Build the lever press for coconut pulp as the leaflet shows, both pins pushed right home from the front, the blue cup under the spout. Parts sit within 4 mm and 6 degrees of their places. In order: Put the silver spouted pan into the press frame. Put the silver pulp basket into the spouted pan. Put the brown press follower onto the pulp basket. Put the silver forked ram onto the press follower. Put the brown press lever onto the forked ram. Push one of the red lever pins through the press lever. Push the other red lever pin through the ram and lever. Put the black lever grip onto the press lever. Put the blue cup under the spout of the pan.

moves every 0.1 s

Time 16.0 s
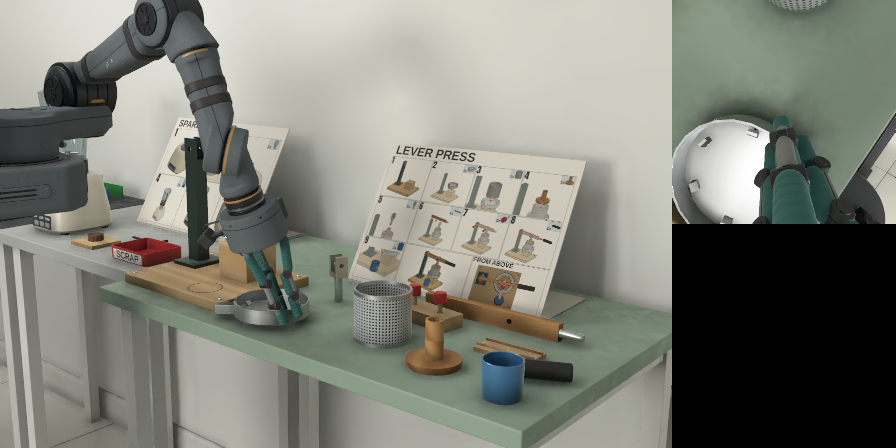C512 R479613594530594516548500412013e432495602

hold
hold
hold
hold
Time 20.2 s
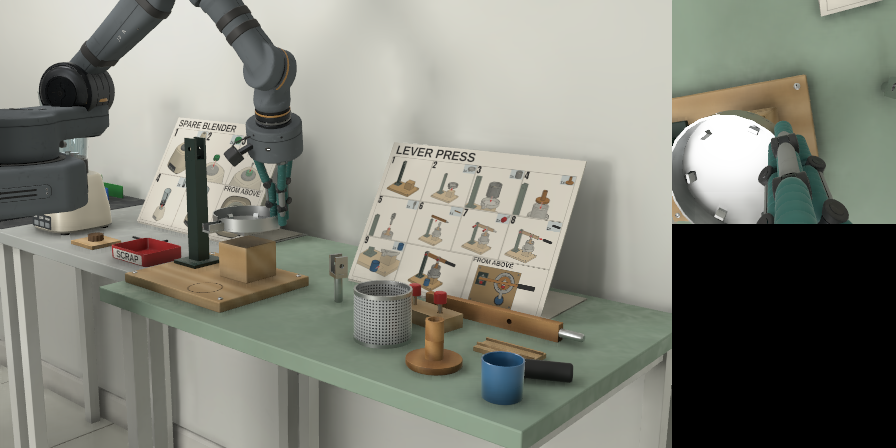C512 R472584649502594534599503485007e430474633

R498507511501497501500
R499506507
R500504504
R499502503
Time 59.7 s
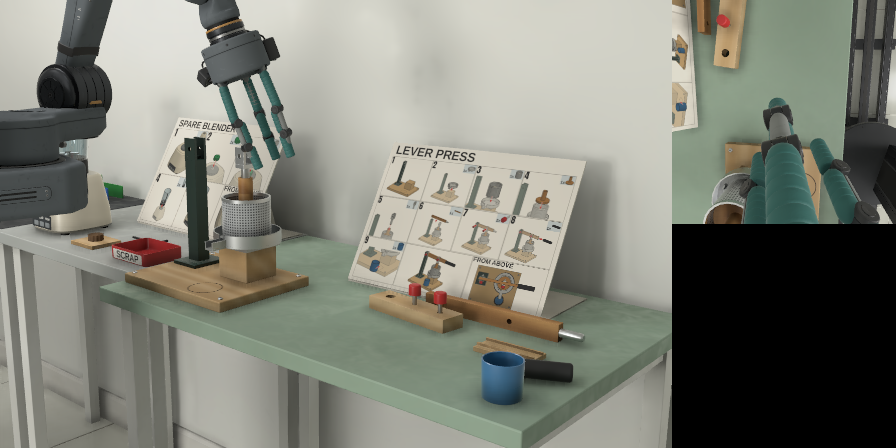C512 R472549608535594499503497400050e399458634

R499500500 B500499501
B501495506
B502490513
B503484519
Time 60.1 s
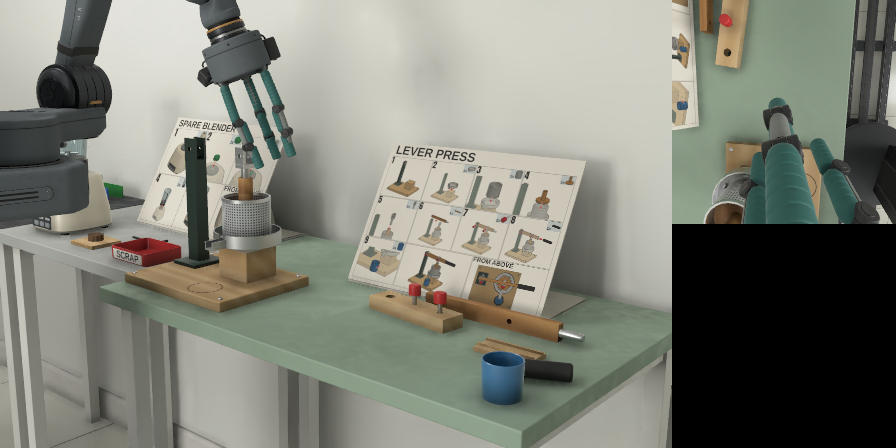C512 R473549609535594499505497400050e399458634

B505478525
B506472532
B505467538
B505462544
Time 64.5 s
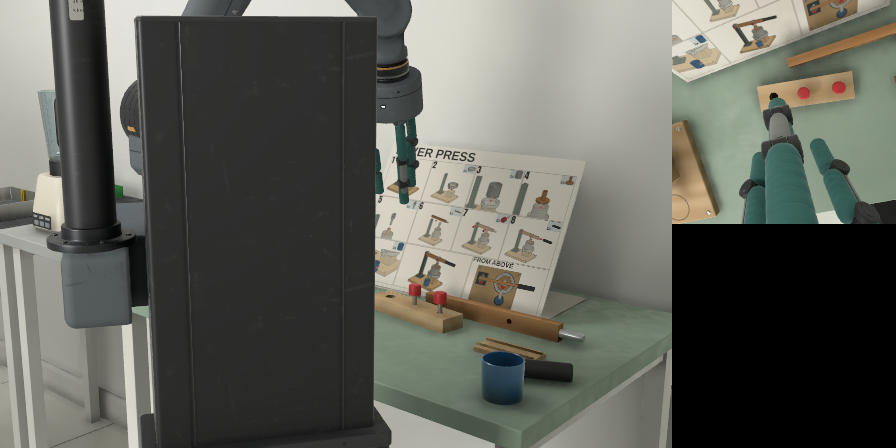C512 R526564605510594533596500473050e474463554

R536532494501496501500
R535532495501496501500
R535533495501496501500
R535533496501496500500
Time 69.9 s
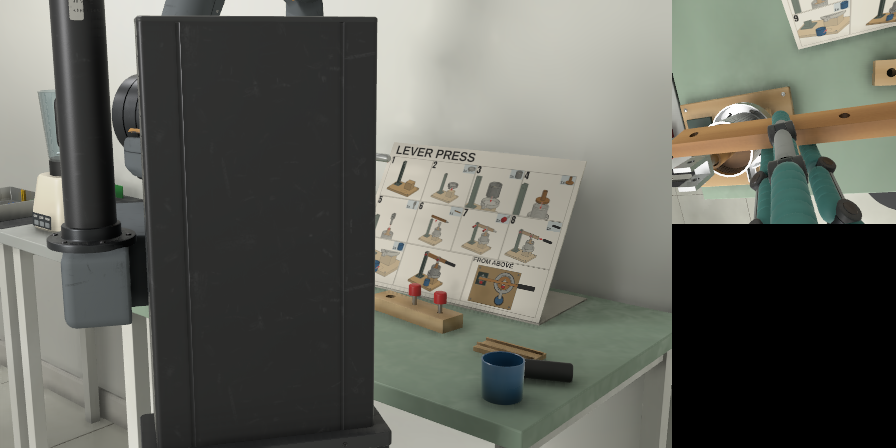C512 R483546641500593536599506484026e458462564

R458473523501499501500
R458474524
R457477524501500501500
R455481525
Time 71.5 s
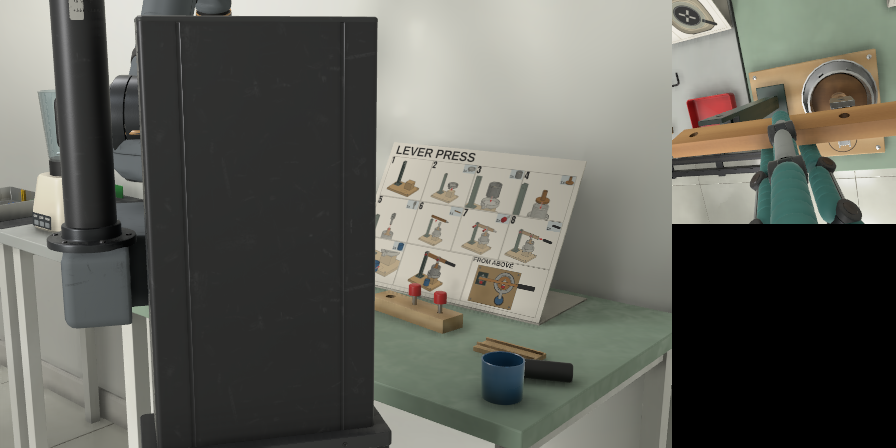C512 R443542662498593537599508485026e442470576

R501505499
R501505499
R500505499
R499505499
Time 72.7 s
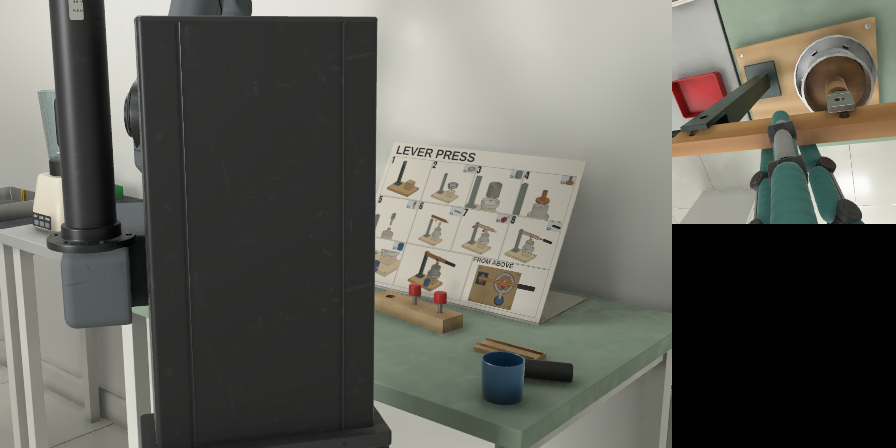C512 R444547662485597520597519482026e450475588

R501505502495499505500
R501505501497500503500
R500505500499500501500
R500505500499500499500
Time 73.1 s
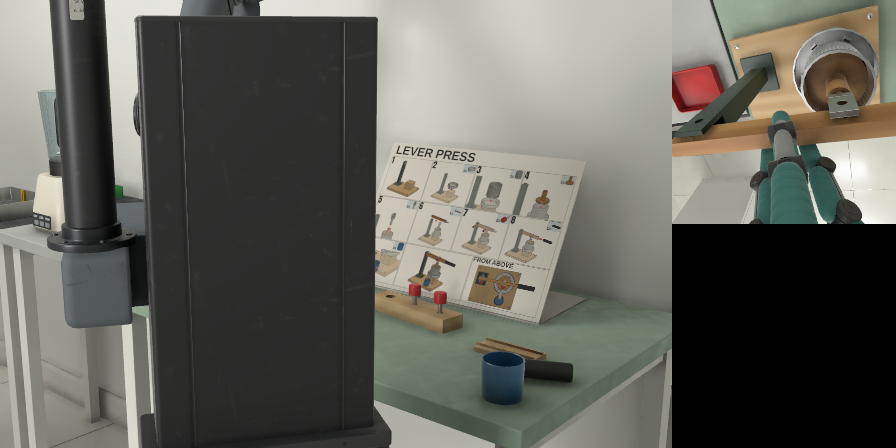C512 R444549663481597516596522482026e453478592

R500505500
R500505500499500499500
R500505500499500499500
R500505500
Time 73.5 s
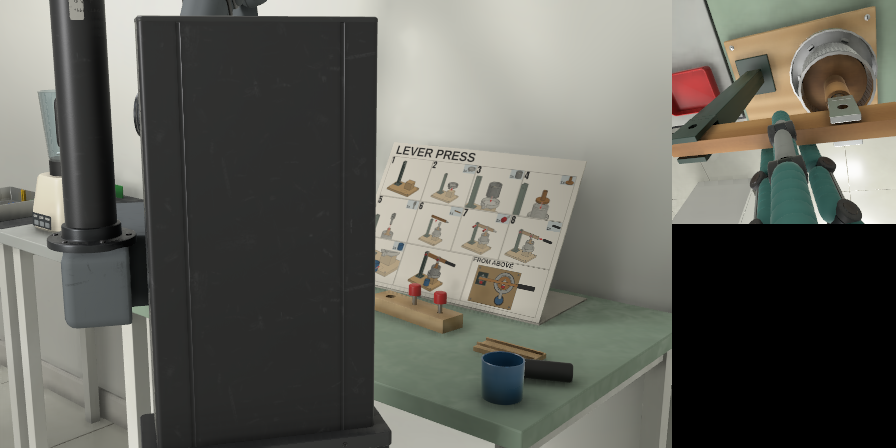C512 R444552663483597515596520482026e452479593

R500505500
R500503500
hold
hold
R500500500500500500500
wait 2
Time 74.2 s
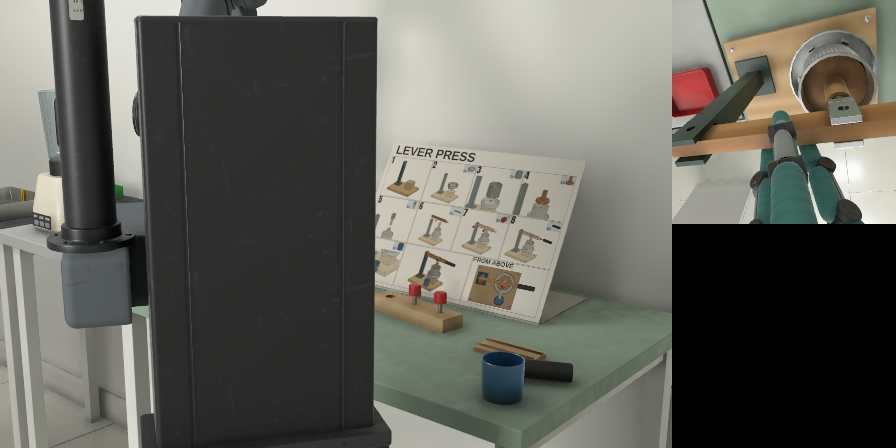C512 R444552663483597515596519482026e452480593

hold
R500500500500500500514
hold
hold
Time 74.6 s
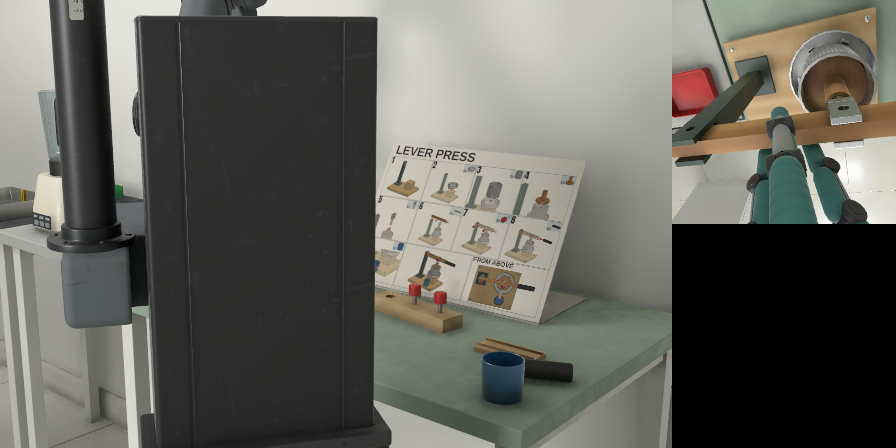C512 R444552663483597515596519482037e452480593

hold
hold
hold
R500487500
R503473499500500500496
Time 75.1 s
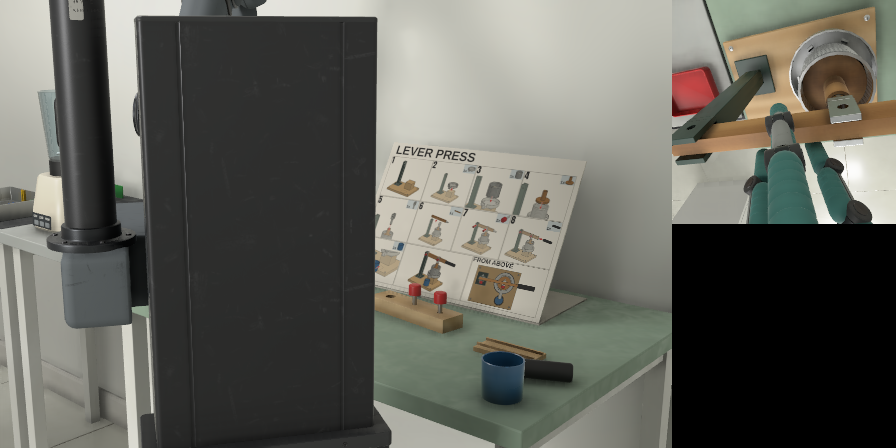C512 R444550663483597515596519482040e452479593

R515468491501501500500
R528471483502501499500
R538482476505502498500
R543494473507503497500
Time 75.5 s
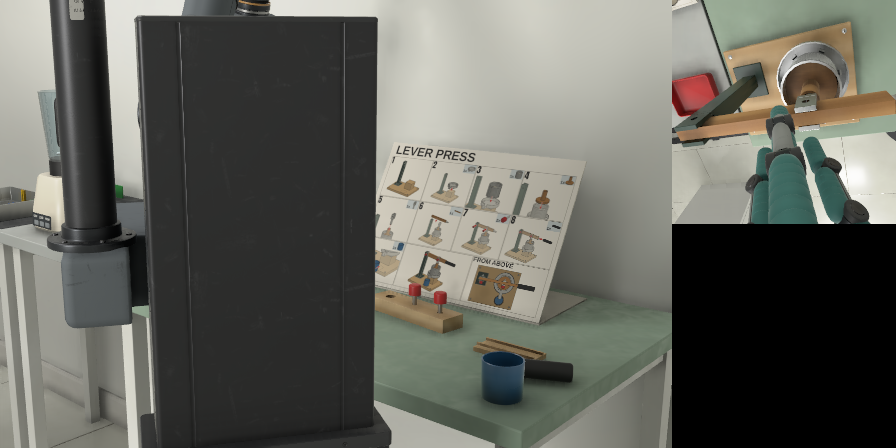C512 R455539657485597520596519481036e456471584

R544502471507504497500
R545506472506505497500
R546509472505505497500
R545511472504504497500
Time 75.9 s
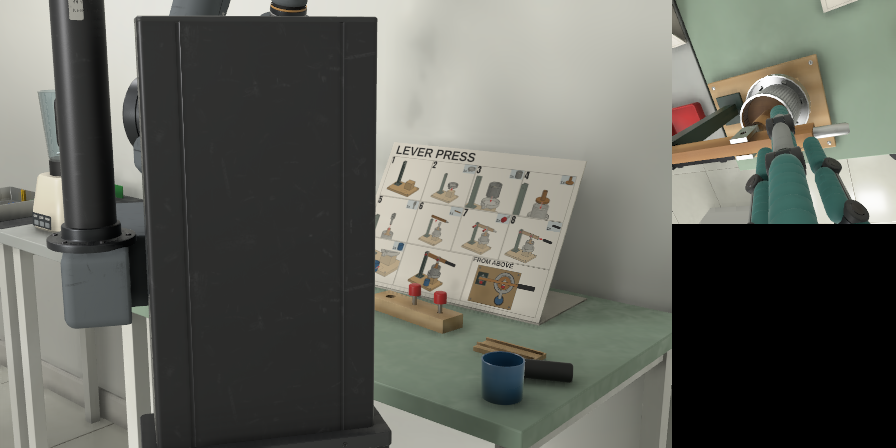C512 R475541645490594531595518476036e459463569

R544512472503504497500
R544513472502504497500
R544515472500504498500
R543517472498504499500
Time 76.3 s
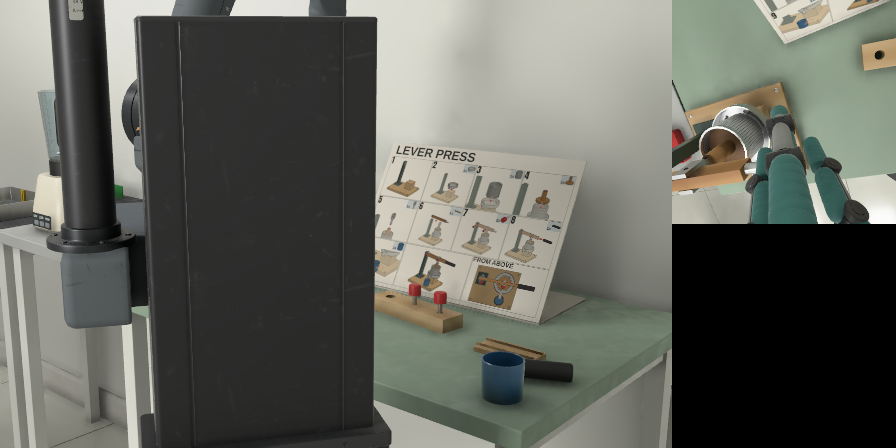C512 R494547633495593536595516472036e464461562

R543519472495504499500
R541522472494503499500
R539526473492503499500
R537530474491504499500
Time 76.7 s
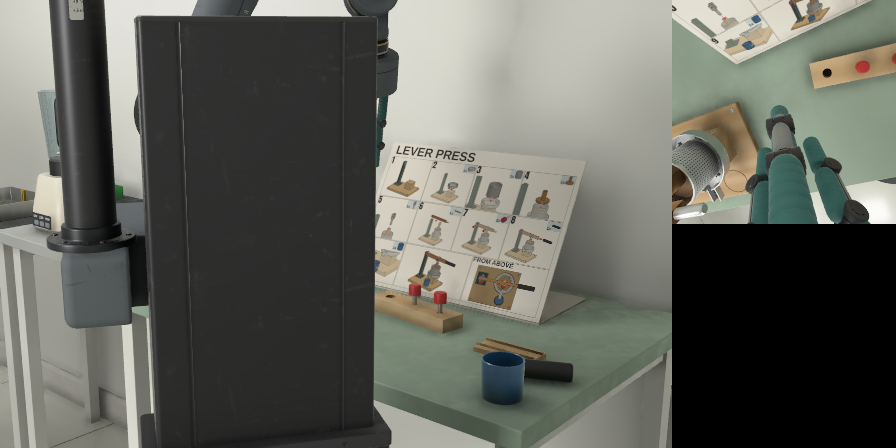C512 R512556621497596528593513466036e475463563

R535533477490504500500e527517512
R532537478488504500500
R527542480487503499500
R523545484488503499500
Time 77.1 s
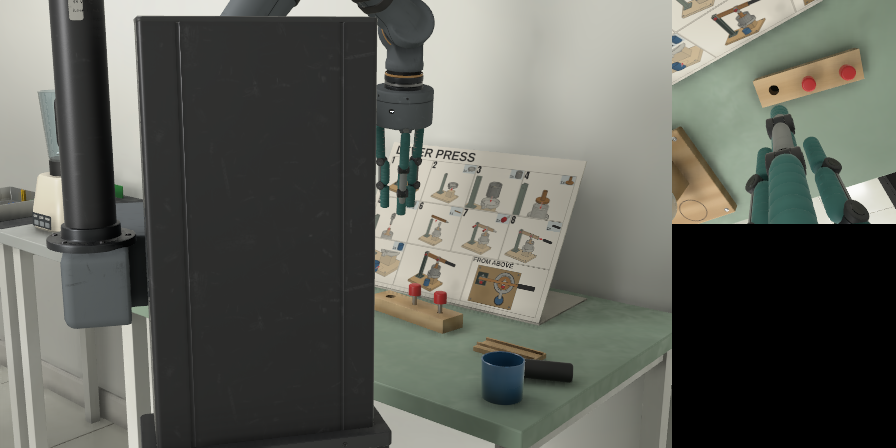C512 R526573612499599512591506459036e488472571

R517547488490503499500
R511547491492502499500
R505539496496501499500
R502528499
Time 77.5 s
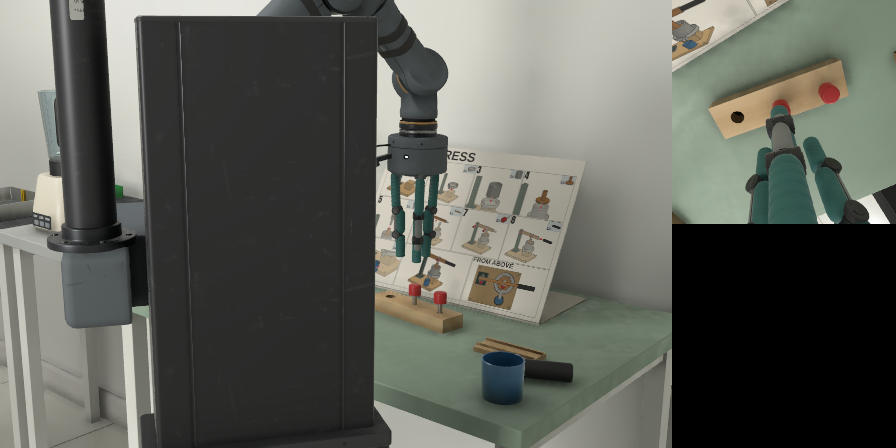C512 R532592608499600500590501456036e497483578

R501514499
R500504499
hold
hold
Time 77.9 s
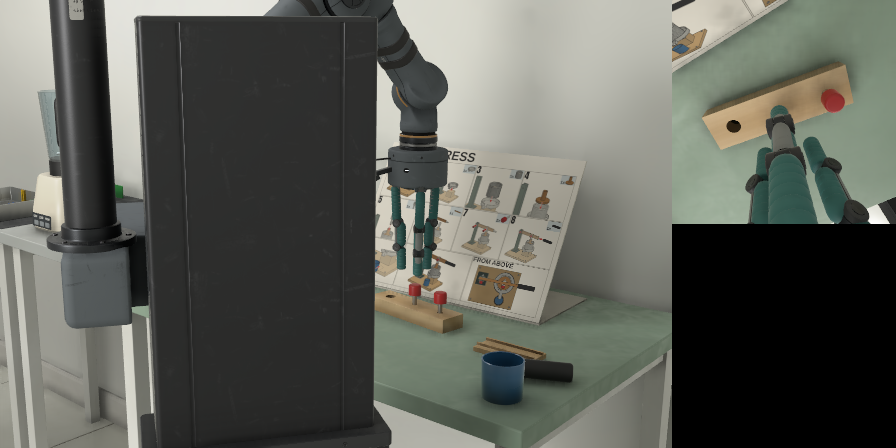C512 R533596608500600500590500456036e498485579

hold
hold
R500500501
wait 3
R500508500
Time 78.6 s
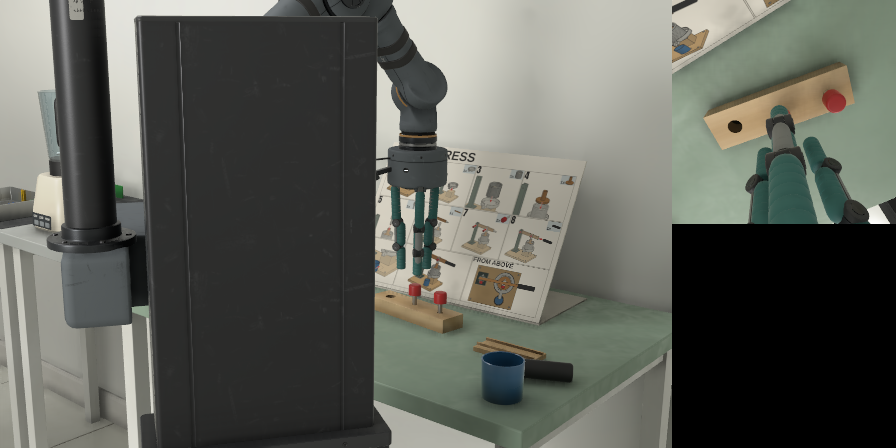C512 R532596608500600500590500456036e498485579

R500515501
R500516501
R500514501
R500513500
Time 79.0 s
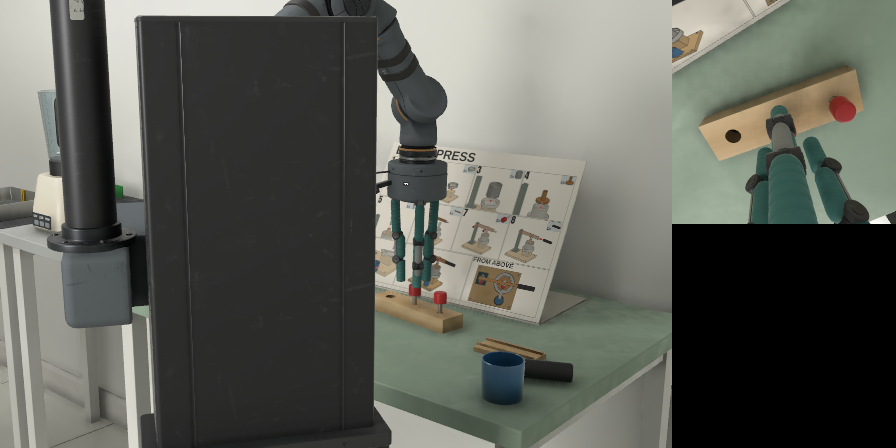C512 R533602608499600500590500456036e500489581

R500511500
R500506500
R500502500
hold
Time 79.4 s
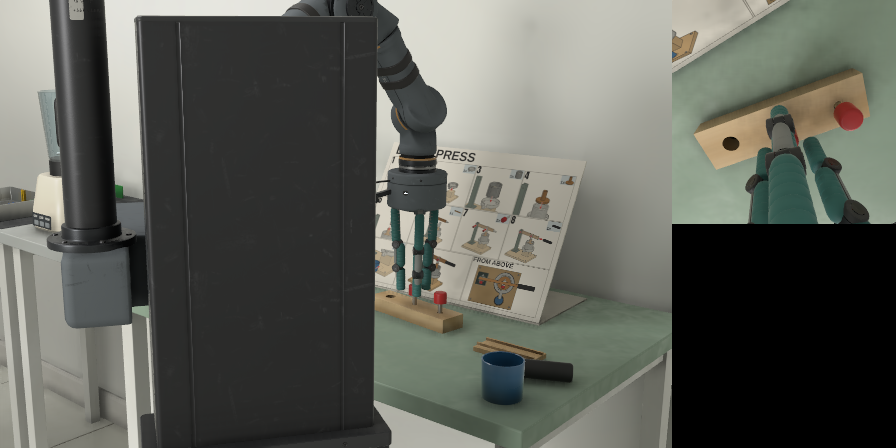C512 R533605608500600500590500456036e501491581

R500500500500500500476
R500500500
hold
hold
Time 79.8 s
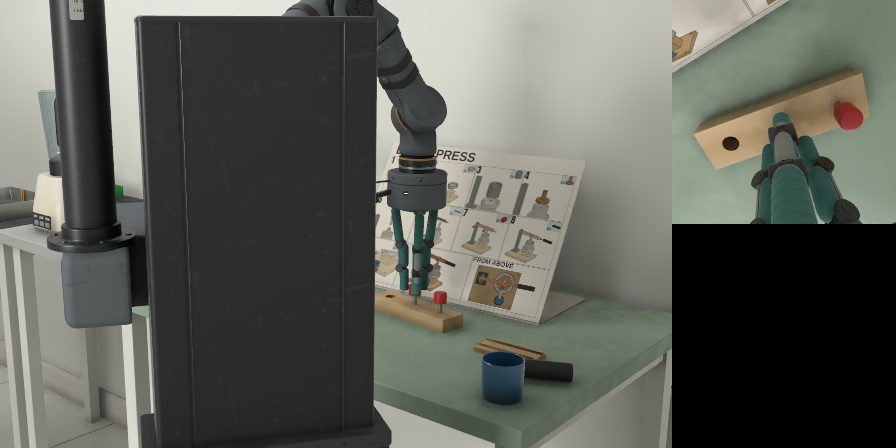C512 R533605608500600500590500456021e501491581

hold
hold
hold
hold
R500489500
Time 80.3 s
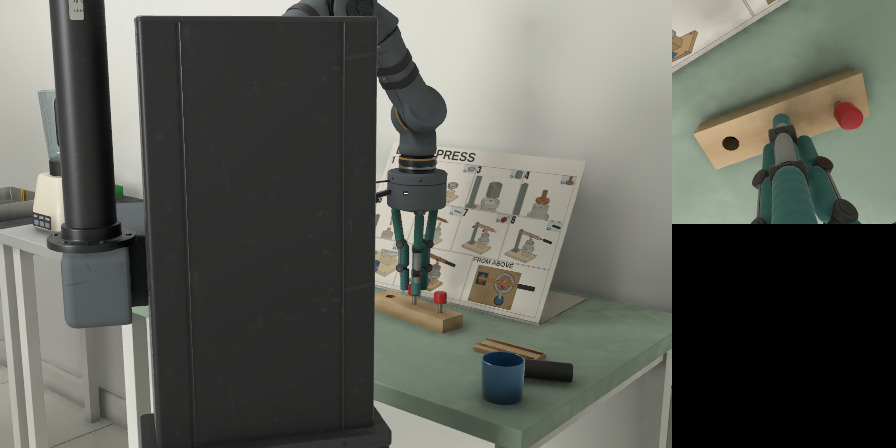C512 R533605608500600500590500456021e501491581

R499477501
R492471502
R484470504
R473470508
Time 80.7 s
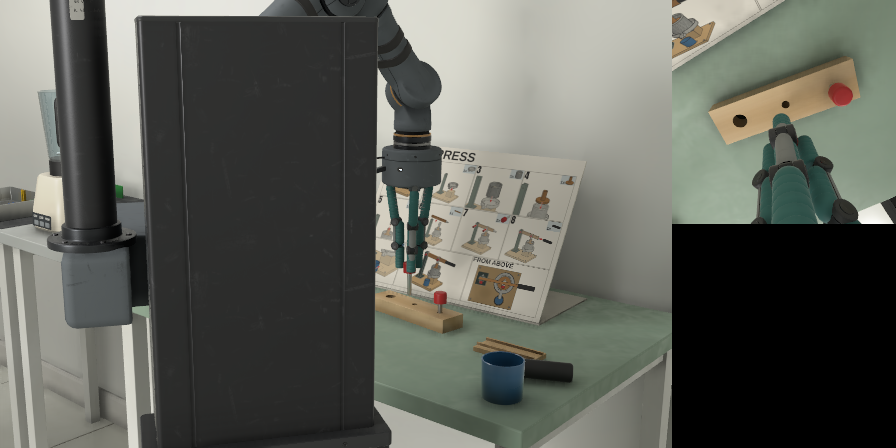C512 R529594609500600501590500456021e495483579

R463471510500500500500
R457474512501500499500
R456476513502500498500
R456477513503500497500
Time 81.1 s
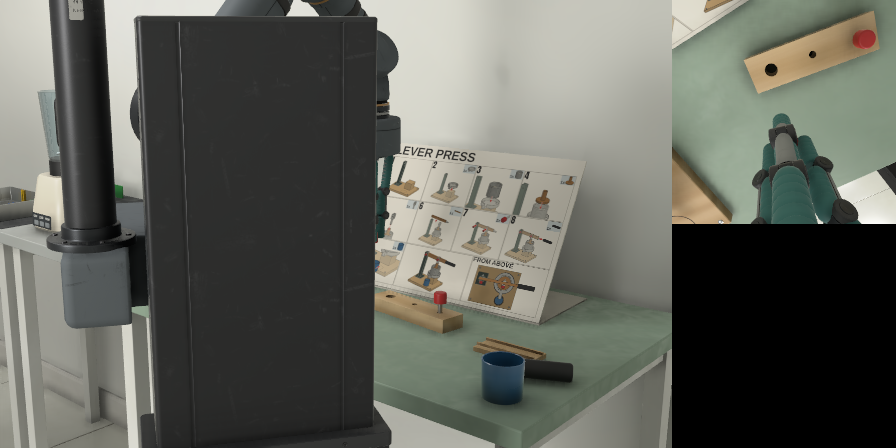C512 R511582614502600503590499456021e479474576

R455478513504500496500
R454479513505500496500
R454480514506500495500
R454481515508500493500
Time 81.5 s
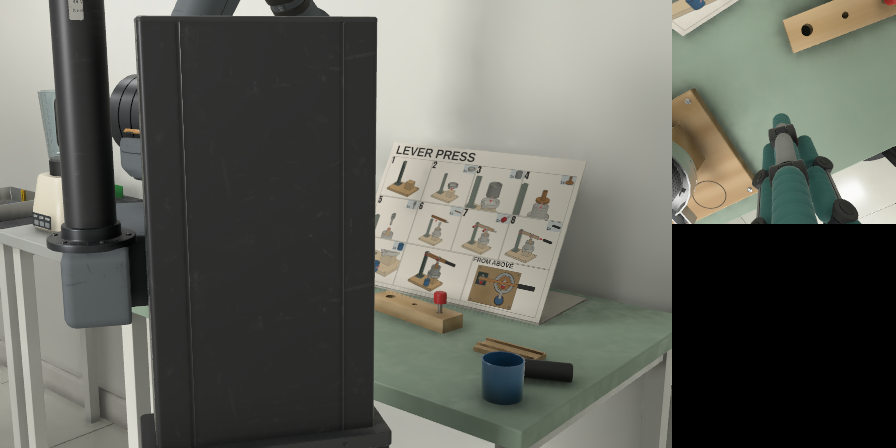C512 R491573619509599510589496455021e461467569

R454482515509500492500
R453483514510500492500
R453485514510500491500
R454487515511500489500
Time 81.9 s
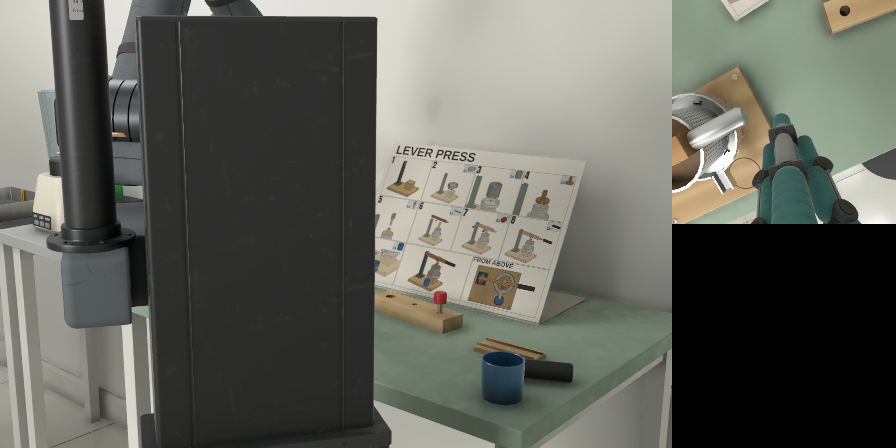C512 R471566625522594525589491455021e444464559

R453488515513500488500
R454489515514500488500e462513479
R457491514514500488500e465516483
R460493512514500487500
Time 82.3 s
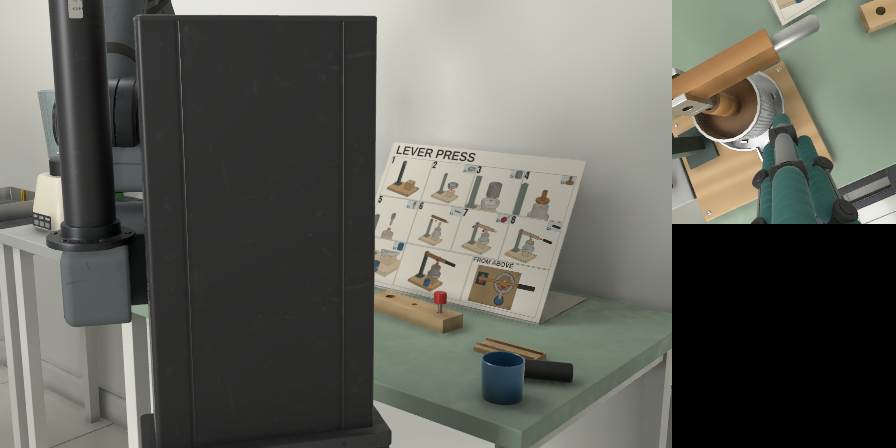C512 R451561631537583542587485453020e428468551

R462494513514500487500
R464495513514501487500
R465496512514501488500
R466497512514500488500
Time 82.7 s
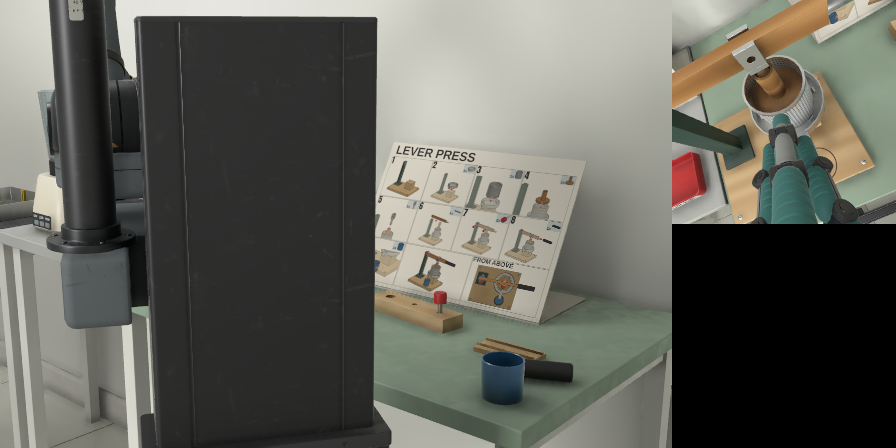C512 R435558636551564557583480449020e414478548

R468497511514500487500
R470497511514500487500
R471498512514500487500
R473498514514500487500
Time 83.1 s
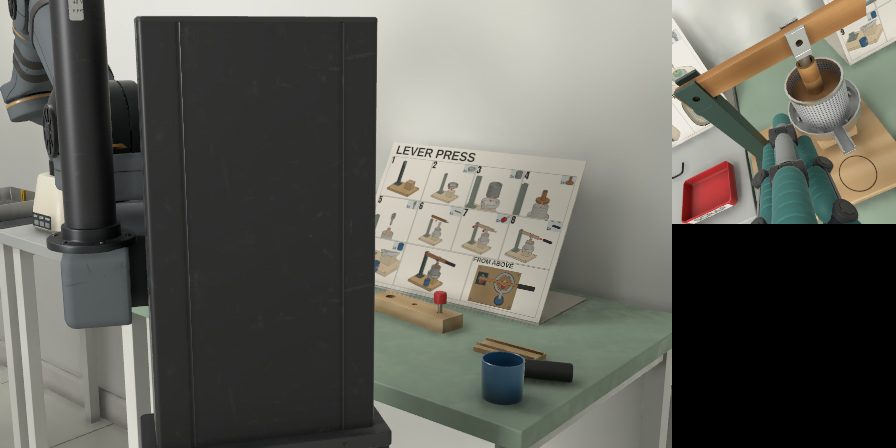C512 R421557640560541568579476444020e400491550

R474498517514500487500
R476498522514500487500
R480498527513500487500
R492499536512500489500
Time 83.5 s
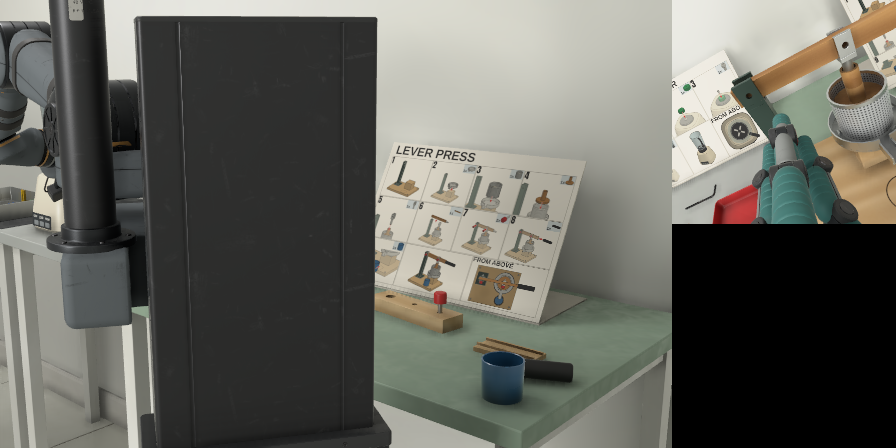C512 R409556649566514574575474439020e389510558

R505499542510499491500
R515500536506499494500
R516500525
R511499512
